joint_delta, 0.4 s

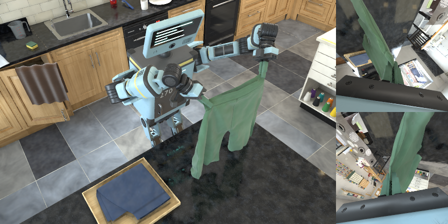R joints 140 33 -97 67 -55 73 -60, 557 -154 1453, 47 54 -70, -84 1 -55, 3. L joints 124 32 -66 64 -76 87 -58, 562 169 1457, 46 -56 -69, 83 0 55, 3. Torso joints 511. Base. Camera 1164 -764 2229, -60 40 -69, 59 81 -4

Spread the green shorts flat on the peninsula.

R441412515344458444391501 L490431497323450434335497
